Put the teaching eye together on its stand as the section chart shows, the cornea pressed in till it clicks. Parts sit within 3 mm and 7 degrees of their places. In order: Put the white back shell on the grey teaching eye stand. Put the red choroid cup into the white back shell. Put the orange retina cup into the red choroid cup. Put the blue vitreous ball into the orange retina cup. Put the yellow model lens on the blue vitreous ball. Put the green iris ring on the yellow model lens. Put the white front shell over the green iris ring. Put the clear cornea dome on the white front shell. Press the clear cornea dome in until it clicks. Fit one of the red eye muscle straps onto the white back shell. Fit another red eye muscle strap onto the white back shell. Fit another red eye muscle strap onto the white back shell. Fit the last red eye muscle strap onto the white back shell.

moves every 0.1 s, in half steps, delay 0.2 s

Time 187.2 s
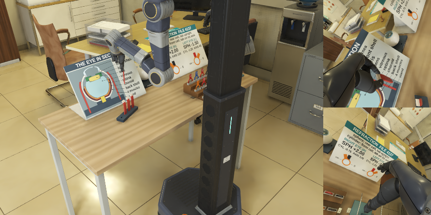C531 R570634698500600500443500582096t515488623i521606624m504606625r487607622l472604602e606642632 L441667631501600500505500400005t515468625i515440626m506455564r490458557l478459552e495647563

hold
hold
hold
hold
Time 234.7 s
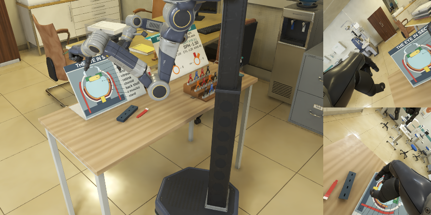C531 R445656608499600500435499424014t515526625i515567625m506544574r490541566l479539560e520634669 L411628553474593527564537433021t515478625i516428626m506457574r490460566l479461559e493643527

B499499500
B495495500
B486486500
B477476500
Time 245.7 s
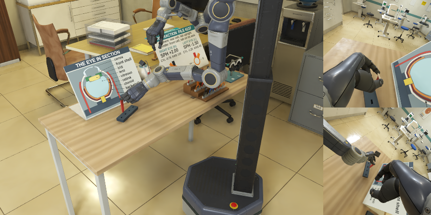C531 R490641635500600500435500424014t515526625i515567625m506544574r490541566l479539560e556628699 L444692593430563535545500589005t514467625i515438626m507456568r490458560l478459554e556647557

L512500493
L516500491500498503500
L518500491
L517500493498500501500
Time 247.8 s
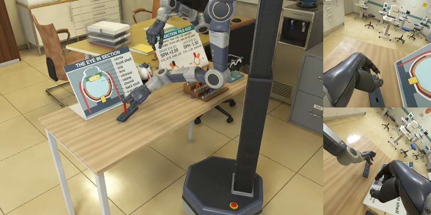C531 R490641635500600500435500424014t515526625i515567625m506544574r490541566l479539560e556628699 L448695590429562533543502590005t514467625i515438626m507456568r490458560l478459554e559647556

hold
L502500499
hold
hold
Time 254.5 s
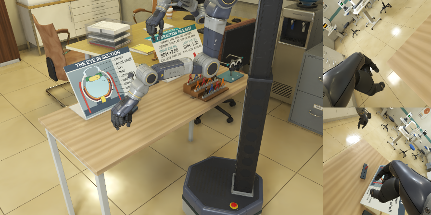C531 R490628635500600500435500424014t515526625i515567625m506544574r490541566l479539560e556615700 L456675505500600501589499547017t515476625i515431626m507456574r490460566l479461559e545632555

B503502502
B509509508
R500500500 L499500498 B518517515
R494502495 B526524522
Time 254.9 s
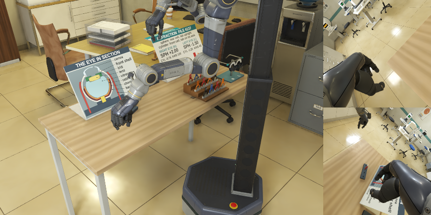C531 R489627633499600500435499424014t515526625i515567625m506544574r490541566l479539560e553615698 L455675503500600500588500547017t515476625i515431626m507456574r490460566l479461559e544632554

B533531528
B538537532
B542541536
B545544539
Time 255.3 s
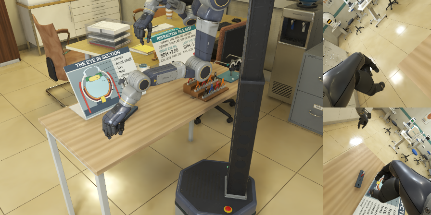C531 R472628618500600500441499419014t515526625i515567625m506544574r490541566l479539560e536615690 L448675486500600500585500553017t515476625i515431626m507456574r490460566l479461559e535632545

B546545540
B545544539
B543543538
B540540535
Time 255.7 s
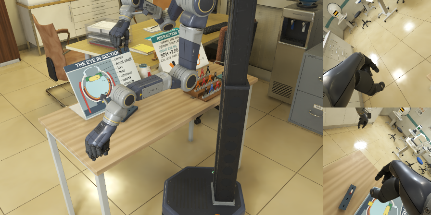C531 R444628586500600500452500412014t515526625i515567625m506544574r490541566l479539560e495615663 L438675451500600501577499564017t515476625i515431626m507456574r490460566l479461559e515632519

B536535531
B530528526
B523522520
B515514513
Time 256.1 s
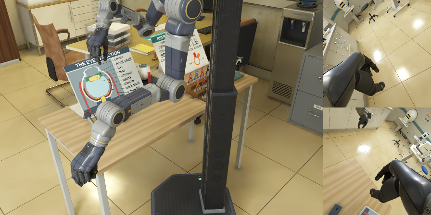C531 R427628559500600500461500408014t515526625i515567625m506544574r490541566l479539560e471615642 L434676424500600501570499571017t515476625i515431626m507456574r490460566l479461559e505633501

B507506506
hold
hold
hold
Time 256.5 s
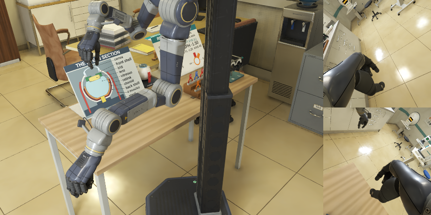C531 R424628553500600500463500407014t515526625i515567625m506544574r490541566l479539560e465615637 L434675419500600501568499573017t515476625i515431626m507456574r490460566l479461559e503633497

hold
hold
hold
hold
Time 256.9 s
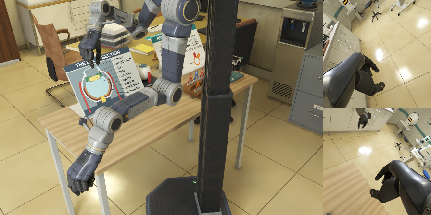C531 R424628554500600500463500407014t515526625i515567625m506544574r490541566l479539560e465615637 L434675419500600501568499573017t515476625i515431626m507456574r490460566l479461559e502632496

hold
hold
hold
Re509516481
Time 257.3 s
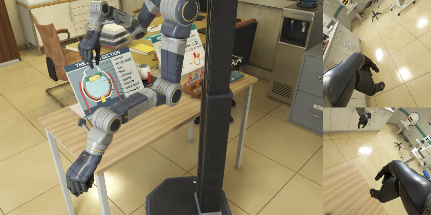C531 R424628553500600500463500407014t515526625i515567625m506544574r490541566l479539560e465615636 L434675419500600501568500573017t515476625i515431626m507456574r490460566l479461559e502632496

Re521534457
R502498499e525538447
Re525532447
Re524528448
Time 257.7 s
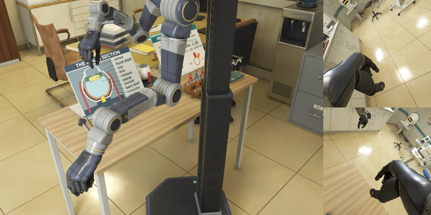C531 R424628553500600500463500407014t515526625i515567625m506544574r490541566l479539560e467619632 L434675419500600501568499573017t515476625i515431626m507456574r490460566l479461559e502633496

Re522524449
Re522518452
Re518514454
Re518512457
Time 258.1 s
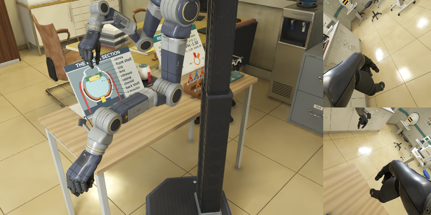C531 R424628553500600500463500407014t515526625i515567625m506544574r490541566l479539560e473625620 L434675419500600501568500573017t515476625i515431626m507456574r490460566l479461559e502633496

R503500500e515510459
Re515508459
Re513506461
Re513504463
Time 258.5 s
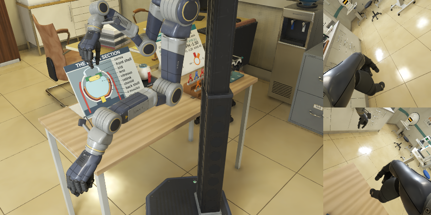C531 R424628553500600500463500407014t515526625i515567625m506544574r490541566l479539560e477628611 L434675419500600501568499573017t515476625i515431626m507456574r490460566l479461559e502632496

Re513502463 L501498502
Re513502463
Re511500465
Re510500463
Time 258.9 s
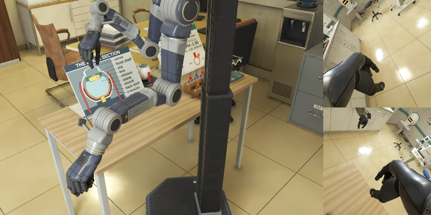C531 R424628553500600500463500407014t515526625i515567625m506544574r490541566l479539560e481629600 L434675419500600501568500573017t515476625i515431626m507456574r490460566l479461559e502632496

Re510498463
Re512496462
Re510494460
Re510492460
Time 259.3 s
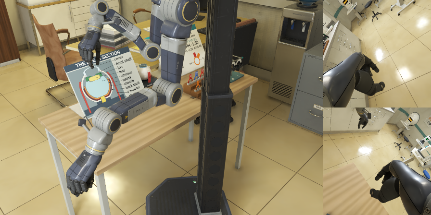C531 R424628553500600500463500407014t515526625i515567625m506544574r490541566l479539560e483629594 L434675419500600501568499573017t515476625i515431626m507456574r490460566l479461559e502633496

Re512490459
Re511488457
Re511488455
Re512484452
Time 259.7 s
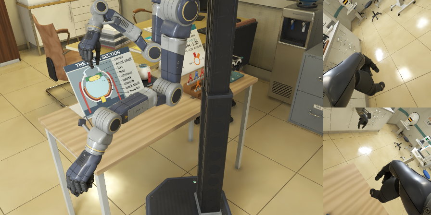C531 R424628553500600500463500407014t515526625i515567625m506544574r490541566l479539560e486628586 L434675419500600501568500573017t515476625i515431626m507456574r490460566l479461559e502632496

Re510480450
Re511476447
R505498511500508500500e513482461
R507496527499522498500e515496487
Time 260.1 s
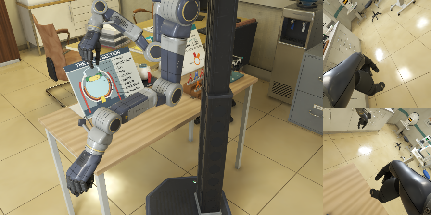C531 R424628553500600500463500407014t515526625i515567625m506544574r490541566l479539560e490623572 L434675419500600501568499573017t515476625i515431626m507456574r490460566l479461559e502632496

R508496538499532496500
R509496543499536496500
R511494542499536496500
R510496540499536496500
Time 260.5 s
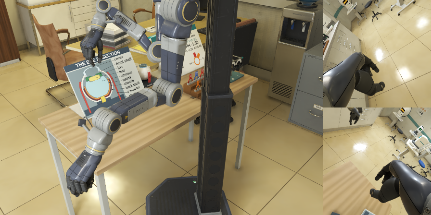C531 R425627559502600499447500415014t515526625i515567625m506544574r490541566l479539560e492623571 L434675419500600501568499573017t515476625i515431626m507456574r490460566l479461559e502632496

R510496537499536496500
R511496539499536496500
R512496541501536494500e515504504
R512498541502536496500e514502502
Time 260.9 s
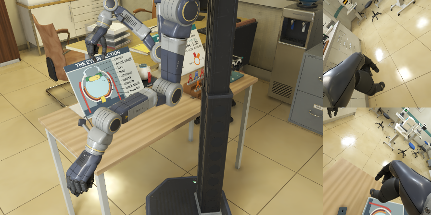C531 R427626568505600497423502436014t515526625i515567625m506544574r490541566l479539560e497625575 L434675419500600501568499573017t515476625i515431626m507456574r490460566l479461559e502632496

R514498539502536496500
R516498538501536494500
R517500537501534494500
R519502536501534494500
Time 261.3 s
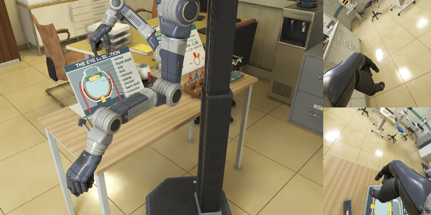C531 R430626577508600496409505460014t515526625i515567625m506544574r490541566l479539560e500626576 L434675419500600501568499573017t515476625i515431626m507456574r490460566l479461559e502633496

R522502536502536493500
R525502534502536493500
R527504530504534495500e525506514
R530508528504534495500
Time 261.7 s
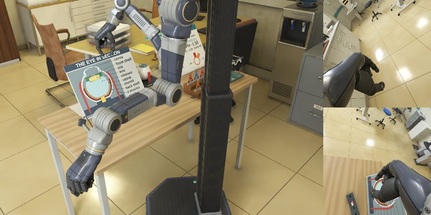C531 R434626584511599494401510486014t515526625i515567625m506544574r490541566l479539560e504628579 L434675419500600501568499573017t515476625i515431626m507456574r490460566l479461559e502633496

R531512522502536493500
R531518519502536493500
R529524516504534492500
R522528513504534492500e532502524
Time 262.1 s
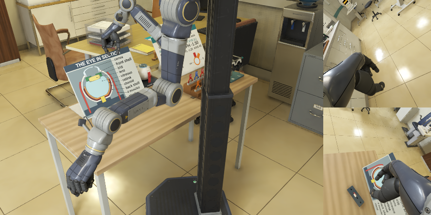C531 R441629588514599493402514513014t515526625i515567625m506544574r490541566l479539560e512630587 L434675419500600501568499573017t515476625i515431626m507456574r490460566l479461559e502632496

R515530511504536495500e546482461
R512532506504534495500e558450390
R514534505504530492500e553428367
R514536502504530492500e538432400
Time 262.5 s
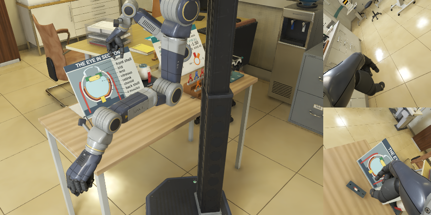C531 R444636591516598491410518539014t515526625i515567625m506544574r490541566l479539560e522626579 L434675419500600501568500573017t515476625i515431626m507456574r490460566l479461559e502633496

R511536505505534494500e524450438
R506538508507536492500e512460452
R503538508507536492500e500460453
R502538503505534494500e492458452
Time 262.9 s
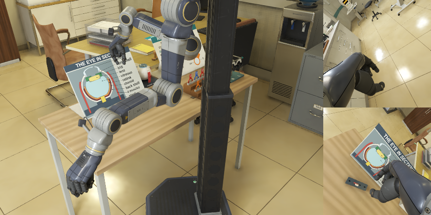C531 R446644591520598490424522561014t515526625i515567625m506544574r490541566l479539560e527614562 L434675419500600501568499573017t515476625i515431626m507456574r490460566l479461559e502632496

R501538502505534494500e485464456
R501538502507534492500e479478471
R501536502507534492500
R502538503507534492500
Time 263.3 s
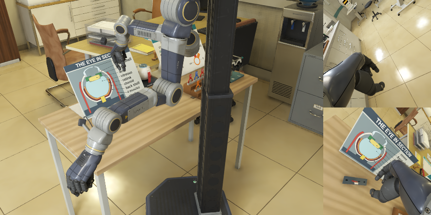C531 R446651592522597489441522578014t515526625i515567625m506544574r490541566l479539560e525607554 L434675419500600501568499573017t515476625i515431626m507456574r490460566l479461559e502632496

R502538503507534492500
R502538503507534492500
R501538502507534492500
R501538502507534492500
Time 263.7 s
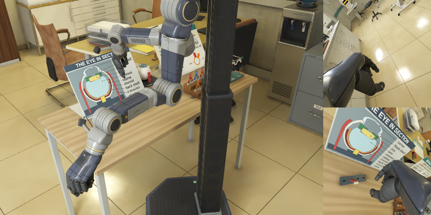C531 R446660592525596488465521591014t515526625i515567625m506544574r490541566l479539560e520606551 L434675419500600501568500573017t515476625i515431626m507456574r490460566l479461559e502632496

R501538502507534492500
R501538504508534491500
R501538504508534491500
R501538502508534491500
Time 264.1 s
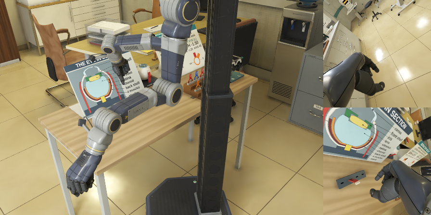C531 R446669591528595486492517598014t515526625i515567625m506544574r490541566l479539560e511606550 L434675419500600501568499573017t515476625i515431626m507456574r490460566l479461559e502632496

R501536502508534491500
R502536503507534490500
R502538503507534490500
R501538502508532491500
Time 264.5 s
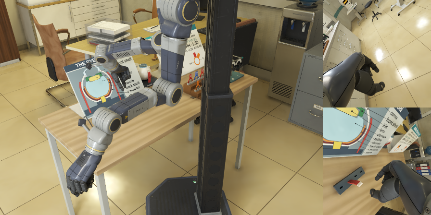C531 R446678592531594485522508597014t515526625i515567625m506544574r490541566l479539560e497606550 L434675419500600501568500573017t515476625i515431626m507456574r490460566l479461559e502632496

R501538502510530493500
R502542503506522495500
R502540503502512496500e466504515
R501522502
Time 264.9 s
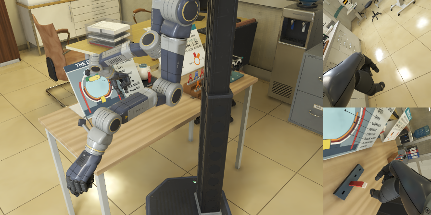C531 R446686592533593484542501591014t515526625i515567625m506544574r490541566l479539560e489607553 L434675419500600501568499573017t515476625i515431626m507456574r490460566l479461559e502632496

R501504502500502500500
hold
hold
hold
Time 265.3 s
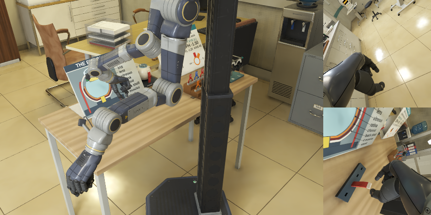C531 R446690592534593483545499589014t515526625i515567625m506544574r490541566l479539560e485608555 L434675419500600501568499573017t515476625i515431626m507456574r490460566l479461559e502632496

R501500502
hold
R500500503
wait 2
R507514500504500509500
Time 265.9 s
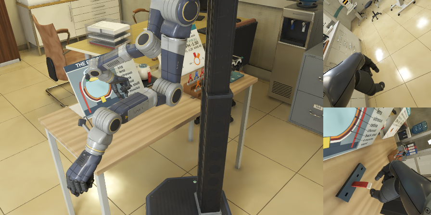C531 R446690592534593483545499589014t515526625i515567625m506544574r490541566l479539560e484608555 L434675419500600501568499573017t515476625i515431626m507456574r490460566l479461559e502632496

R513530498507502517500
R512532499505502514500
R506528501502500506500
R501516502
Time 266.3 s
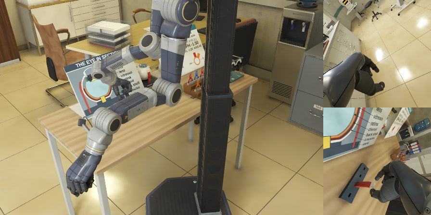C531 R447695591526596487546500589014t515526625i515567625m506544574r490541566l479539560e489610555 L434675419500600501568499573017t515476625i515431626m507456574r490460566l479461559e502632496

hold
R501500502
hold
hold
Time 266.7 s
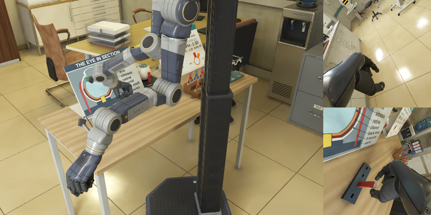C531 R447697591526596487546500589014t515526625i515567625m506544574r490541566l479539560e489611556 L434675419500600501568499573017t515476625i515431626m507456574r490460566l479461559e502632496

hold
Rt500506500i500496500
hold
Rt500506500i500496500
Rt500505500i500496500
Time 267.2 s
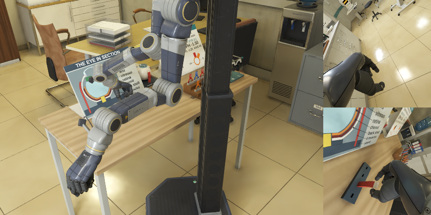C531 R447697591525596487546500589012t515528625i515566625m506544574r490541566l479539560e489611556 L434675419500600501568500573017t515476625i515431626m507456574r490460566l479461559e502632496

Rt500505500i500496500
Rt500503499i500497499
Rt501507497i501493497m500500497r500500497l500500498
Rl501500497
